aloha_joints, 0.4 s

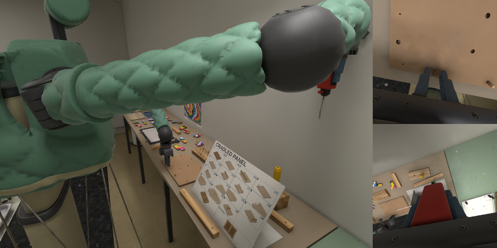R joints 105 43 -90 77 98 -102 34, 910 -327 1410, 0 0 -100, 4 -100 0, 42. L joints 76 57 -125 130 49 -62 95, 445 252 833, 0 0 -100, 15 -99 0, 20. Torso joints 851. Base. Camera 250 -824 1515, 27 89 -36, 95 -31 -3
[1.327, 0.988, -2.187, 2.265, 0.863, -1.079, 1.661, 0.19, 1.835, 0.744, -1.565, 1.351, 1.719, -1.784, 0.585, 0.38, 0.851, 0.000, 0.000, 0.000]

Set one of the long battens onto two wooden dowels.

[1.365, 0.953, -2.175, 2.306, 0.894, -1.122, 1.588, 0.45, 1.836, 0.743, -1.565, 1.349, 1.719, -1.785, 0.584, 0.29, 0.851, 0.000, 0.000, 0.000]
